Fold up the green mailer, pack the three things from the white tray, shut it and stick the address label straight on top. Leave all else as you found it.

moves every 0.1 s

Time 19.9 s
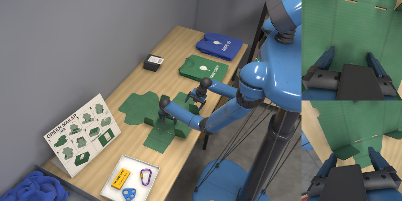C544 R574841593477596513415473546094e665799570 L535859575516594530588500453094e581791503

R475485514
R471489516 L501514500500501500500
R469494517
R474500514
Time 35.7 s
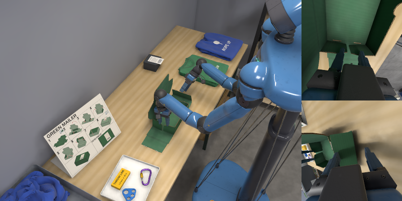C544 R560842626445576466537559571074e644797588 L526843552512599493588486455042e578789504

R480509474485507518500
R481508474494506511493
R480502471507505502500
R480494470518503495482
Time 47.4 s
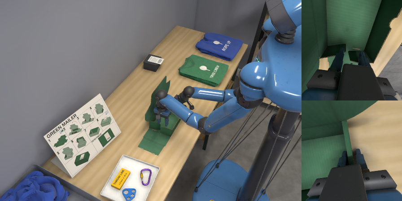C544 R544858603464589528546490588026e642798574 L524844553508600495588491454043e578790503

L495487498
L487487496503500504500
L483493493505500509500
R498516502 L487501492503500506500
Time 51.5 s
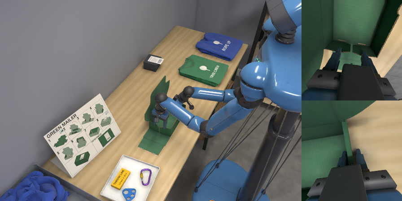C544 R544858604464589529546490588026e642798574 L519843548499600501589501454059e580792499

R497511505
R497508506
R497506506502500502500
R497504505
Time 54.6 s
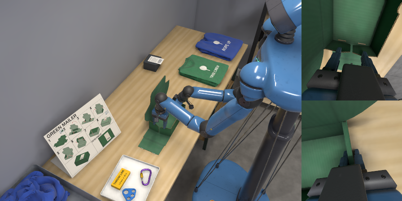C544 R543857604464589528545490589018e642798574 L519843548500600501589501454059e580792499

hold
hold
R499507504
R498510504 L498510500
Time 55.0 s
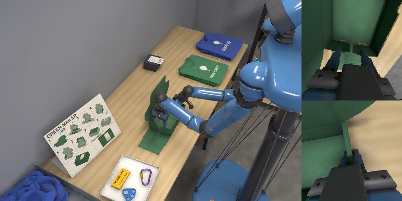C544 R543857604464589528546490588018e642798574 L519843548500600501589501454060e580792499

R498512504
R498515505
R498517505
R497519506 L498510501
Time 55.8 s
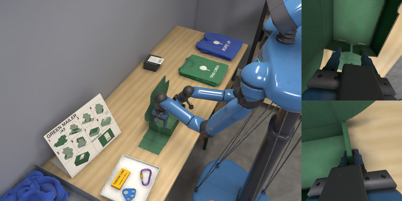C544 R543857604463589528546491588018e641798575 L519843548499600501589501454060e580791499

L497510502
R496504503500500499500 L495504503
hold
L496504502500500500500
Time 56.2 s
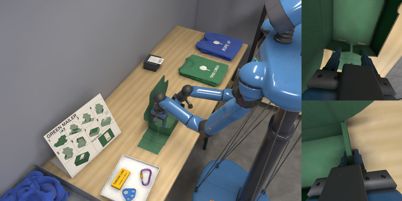C544 R541857605464590526546492588017e641798575 L517843549500600500589500454060e580792499

hold
hold
R501503500504498501500 L501504499500500499507
R501502501506497502500
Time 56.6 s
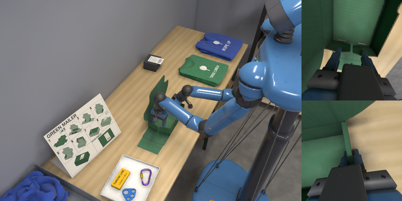C544 R542857605464589527545491589017e641798575 L517842549500600501589501454060e580791499

hold
R501503501
R501503502504499503500 L501506500
R501504502 L501507500
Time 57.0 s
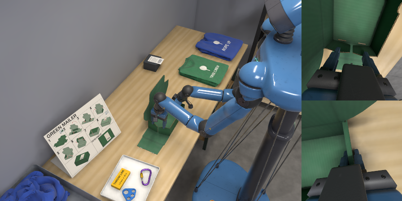C544 R542857605464589528545490589018e641798575 L517842549500600501589501454066e580791499

R501506502 L501508499
R501507502 L501509499
R500509502
R500511502504499502500
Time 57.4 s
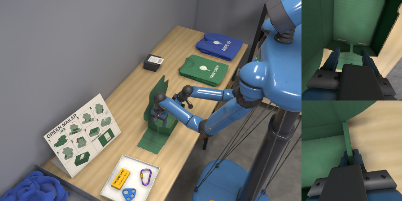C544 R542857605463589528545490589018e641798575 L517843549499600501589501454066e579791499

R500513503 L501509500
R500515503 L500510500
R499517503
R499518503
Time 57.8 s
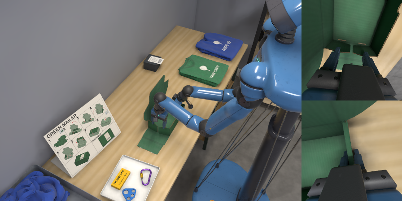C544 R542857605463589528545490589018e641798575 L517843549499600501589501454066e579791500

R499519504
L500510501
R499520504
hold
hold
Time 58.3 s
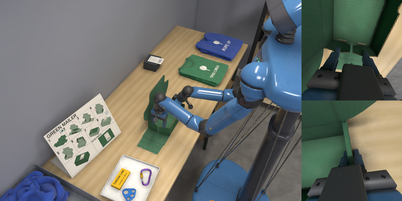C544 R542857605463588528545490589018e641798575 L517843549499600501589501454066e579791500

hold
R499519503503499501510
R499519503503499501509
hold
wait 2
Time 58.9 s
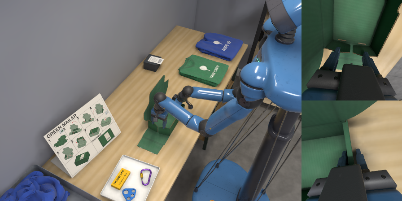C544 R542858605463588529544490589027e641798575 L517843549499600501589501454066e579791500

hold
hold
R498519502
hold
hold
L499510501
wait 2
R500514502503501502486
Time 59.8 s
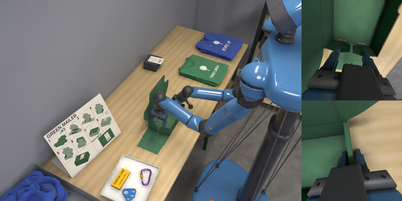C544 R542858605463589528543489589027e640798575 L517843549499600501589501454066e579791500

R500510501503502502500 L499508500499499499476
R500510501 L497498495499496499500
R500510500 L495488488500491499500
L492486483501480499500
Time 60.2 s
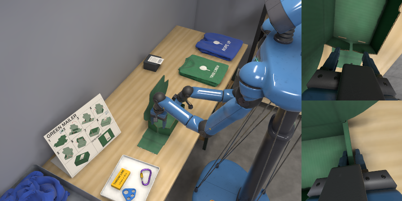C544 R542857605463588529544489589019e641798575 L516840547500600501592500460061e579792499

L491492479500471498500
L490499478500467497500
L489503478500466497500
L488509477500466498500
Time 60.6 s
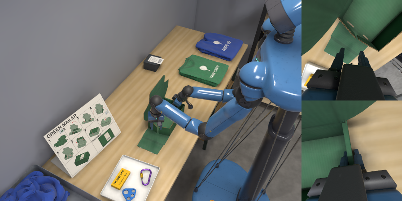C544 R542857605463588529545490589017e641798575 L512838537503600502600497508042e578792495

L487514476500467498500
L486520476501467498500
L485524477501466498500
L486526478500467498500
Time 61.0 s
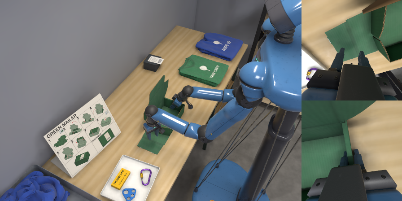C544 R542857605463588528545491589017e641798575 L507846526504600505582494556042e577792490

L486526479500467498500
L487524481500470499500
L488520484500475499500
L493512491500485499500
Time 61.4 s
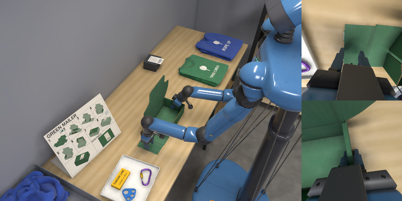C544 R542857605463588528545491589017e641798575 L502856518504600507549492587042e574792488

L497505497
hold
hold
hold
hold
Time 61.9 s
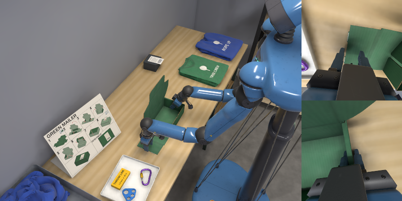C544 R542857605463588528545491589017e641798575 L501857517504600508545491589042e574792487

L498507502
L497512503
L498510503
L500506504
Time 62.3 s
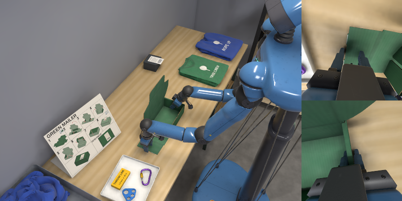C544 R542857605463588528545491589017e641798575 L501860517504600508545491589042e573791488

L501503504500500501500
L501502504
L501498504
L500492503500500499500
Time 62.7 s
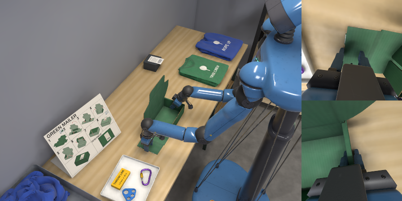C544 R542857605463588528545491589017e641798575 L501860518503600507545493589043e574792488

L501486504
L502482507
L504480511
L507479515
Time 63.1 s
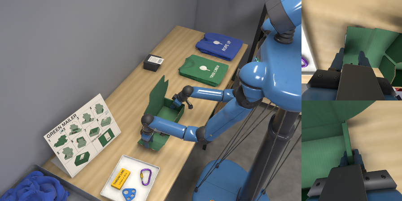C544 R542857605463588528545491589017e641798575 L502852520503600506545493589043e575792489

L509480520
L509484520501500499470
L499496501
L487508477501501499500
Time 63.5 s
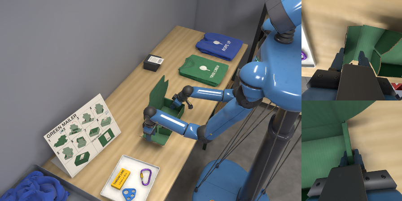C544 R542857605463588528545491589017e641798575 L504845524503600506545493589043e576792490

L480513464
L480516463
L486527475498500501500
L493534489497500502500
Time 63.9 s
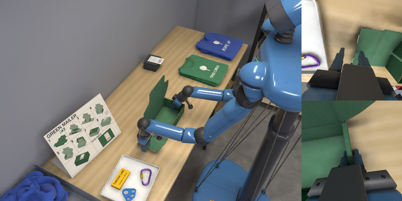C544 R542857605463588528545491589017e642798575 L497853510503600506546493589038e572791486

L499524500
L502509507
L503494510502500499500
L504483512506500498521
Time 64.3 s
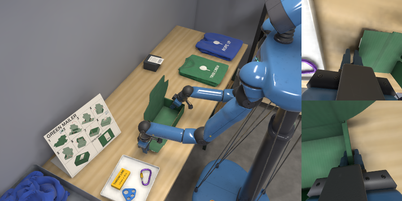C544 R542857605463588528545491589017e641798575 L498858511503600506545494589012e572791486

L505477515508500500500
L505475518511499503540
L506474522516498503540
L506476524521497503540
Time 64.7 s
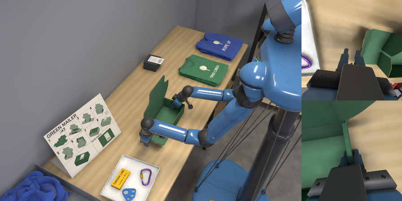C544 R542857605463588528545491589017e641798575 L500848516500598519545483588021e577793484

L508483527526496501540
L509490529529495499531
L510498531531494498500
L510504530530493497500
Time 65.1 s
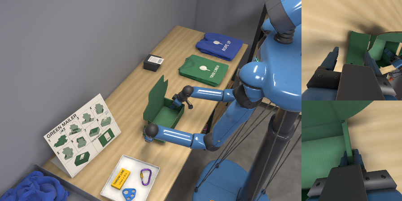C544 R542857605462588528545491589017e642798575 L505841530496580560538446575074e585796480

L506505519518495498500
L501503507506498499500
hold
hold
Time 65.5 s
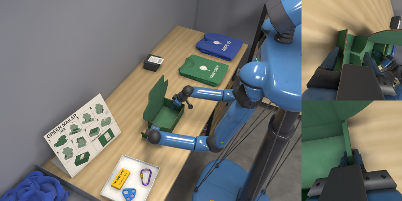C544 R542857605462588528545491589017e642798575 L506842534494569572534434567074e588797479

L502491507501501499500
L505481515
L508478521
L510478526
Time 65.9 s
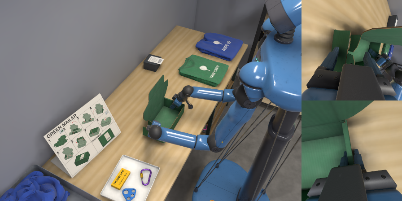C544 R542857605462588528545491589017e642798575 L509835540495569572534433566074e589797480

L512482528
L513487529
L513492529
L511495526
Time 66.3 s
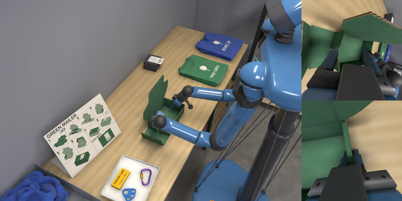C544 R542857605462588528545491589017e642798575 L515829552495569572534433566074e592798482

L507498516
L501500504
L491501486
L482500469
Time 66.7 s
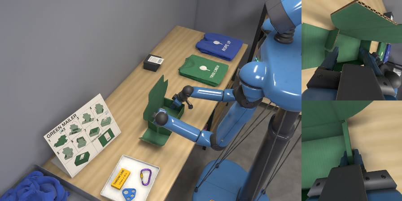C544 R542857605462588528545491589017e642798575 L516828553495569573534433566074e592798482

L475501455
L470503446499500500500
L468505443495500502500
L469509443490500505500
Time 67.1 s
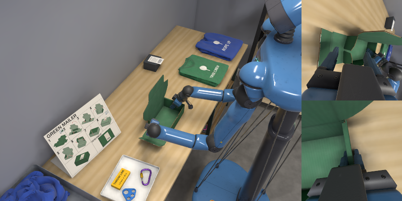C544 R542857605462588528545491589017e642798575 L504829531494570571535435567074e586796479

L473516451487500506500
L479521462488500505500
L488515479492500503500
hold
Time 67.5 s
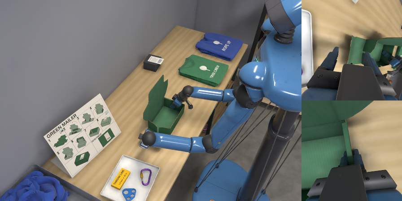C544 R542857605462588528545491589017e642798575 L496835514489579560539448576074e581795477

L498502500
hold
R501511501504500500490 L500504502502500499460
L507518506512499494460
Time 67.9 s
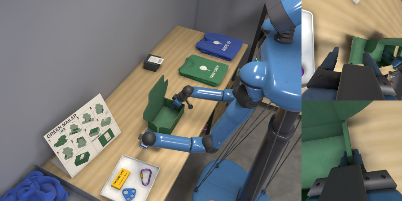C544 R542857605462588528545491589017e642798575 L496836514489579560539448576074e581795477

L514533510521499489460
L515535516516499492500
L512528520
L507516514500500499460
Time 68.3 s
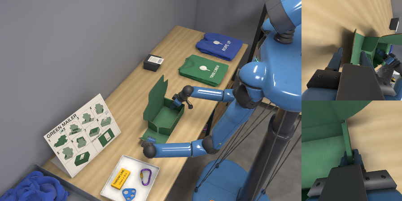C544 R541857605462588527546492589016e642798575 L502849520496566575532430563045e583796476

L502506505500500500460
L498501501500500500466
L498501500
hold
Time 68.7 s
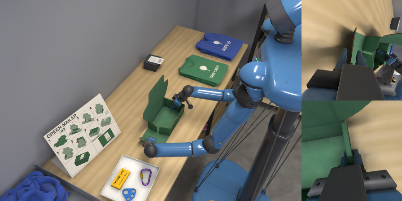C544 R541857605462588527546493589016e642798575 L503850522496566575532429563021e583796476

hold
hold
hold
L500494503495500502500
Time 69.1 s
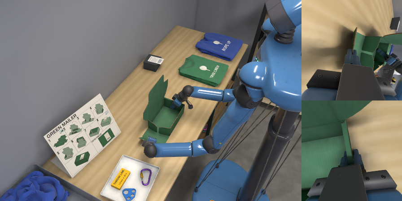C544 R541857605462588527546493589016e642798575 L503850522496566575532429563002e583796476

L502485506489500505500
L504478511483500508500
L506473516480500510500
L509471522478500511500
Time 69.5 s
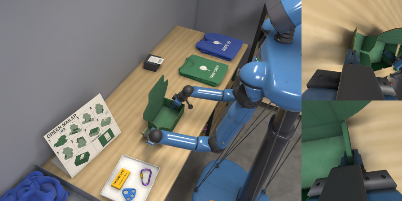C544 R541857605462588527546493589016e642798575 L504842525488579560538448576002e591798479

L511470527476500512500
R502511502507500499504 L514473533476500512500
L515479535477500512500
L514486535479500511500
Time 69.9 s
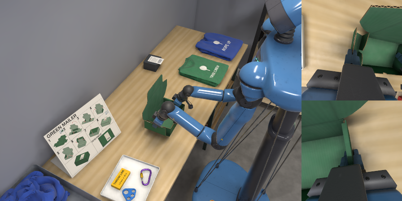C544 R541857604461588526545494589015e642798575 L511829538469593520544496590002e594798485

L512492532481501510500
L508497524487501507500
L504500514493500504520
L500501507
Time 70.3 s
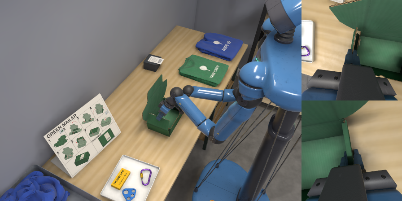C544 R541857604461588526544493589016e642798575 L516826547458591500544520588002e593796493

hold
hold
hold
hold
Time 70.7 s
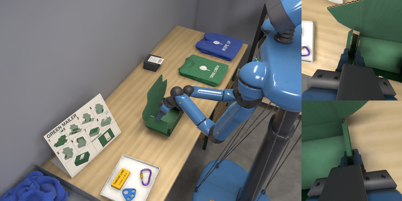C544 R541857604461588526544493589016e642798575 L516826548458591499543521588022e593796493

L496500498502501499540
L484490484510500495540
L472482469520500490538
L471490459526500487500
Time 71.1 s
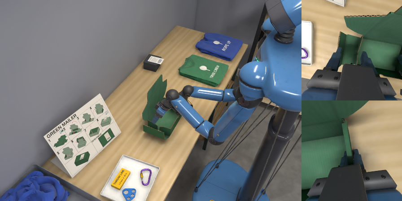C544 R541857604461588526544493589016e642798575 L510822541465592514545504589065e590797489

L474503457527500486500
L477513458526500486500
L479519462524500487500
L483525469521500490500
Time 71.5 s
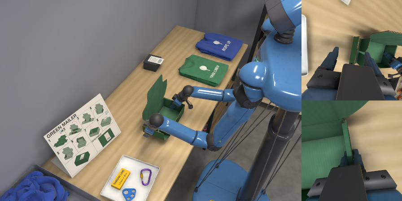C544 R541857604461588526544493589016e642798575 L500826522484585550541460582074e585796480

L487528478517500492500
L493518489509499496500
hold
L499501501
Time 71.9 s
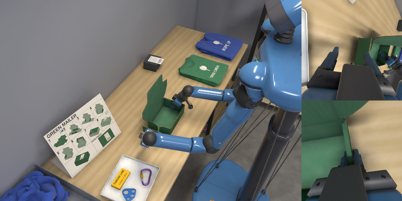C544 R541857604461588526544493589016e642798575 L497833516489577563537444574074e582796477

hold
L500504502500500499488
L504516509504500498500
L509527518508499497500
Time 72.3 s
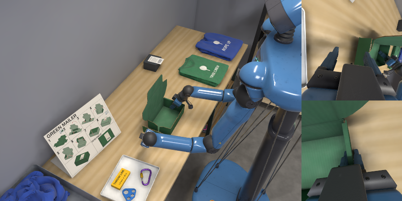C544 R541857604461588526544493589016e642798575 L497834517489576564537443574074e583796477

L512524525510498497500
L512515530512497498500
L513509532512497498500
L513507531510497498500
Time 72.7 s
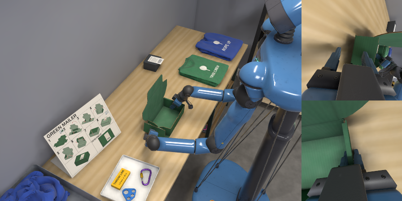C544 R541857604461588526544493589016e642798575 L504843530490564577532429563062e588797478

L512507529507497499500
L512507527504498500496
L511501525496500503500
L510495522487501506492
